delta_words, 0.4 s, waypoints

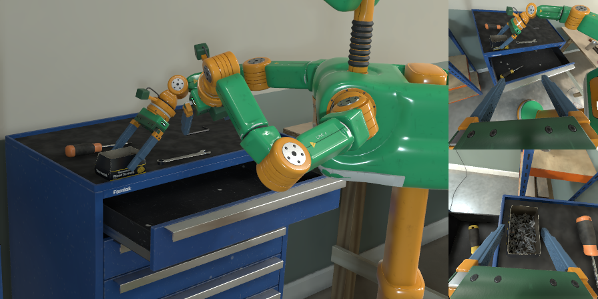R -220 617 1738, -56 73 -39, -62 -6 78, 80. L -16 425 1451, -11 64 76, 89 -28 36, 80. Camera 1613, 2 32 95, 100 -5 0

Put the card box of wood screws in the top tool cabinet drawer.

R right 0 tipaway 0 close 10
